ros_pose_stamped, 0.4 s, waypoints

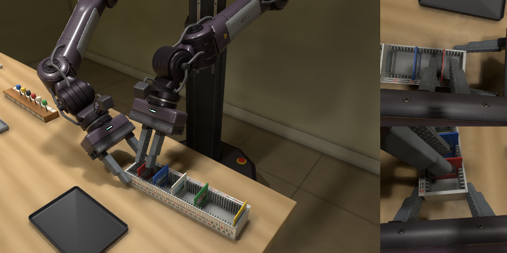R 585 -118 19, 36 67 -65, 88 -47 0, 62. L 599 -89 61, 46 -24 -86, -46 -89 0, 18. Camera 1089 56 490, -82 -8 -56, -10 99 0
right_pose: {position: {x: 0.5852, y: -0.1177, z: 0.0192}, orientation: {x: -0.778, y: -0.466, z: -0.360, w: 0.217}}
right_gripper: {position: 0.0621}
left_pose: {position: {x: 0.5991, y: -0.0889, z: 0.0612}, orientation: {x: 0.936, y: -0.228, z: 0.261, w: 0.064}}
left_gripper: {position: 0.0176}

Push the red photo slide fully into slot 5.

right_pose: {position: {x: 0.5851, y: -0.1177, z: 0.0194}, orientation: {x: -0.778, y: -0.466, z: -0.360, w: 0.217}}
right_gripper: {position: 0.0520}
left_pose: {position: {x: 0.6003, y: -0.0887, z: 0.0519}, orientation: {x: 0.936, y: -0.229, z: 0.260, w: 0.064}}
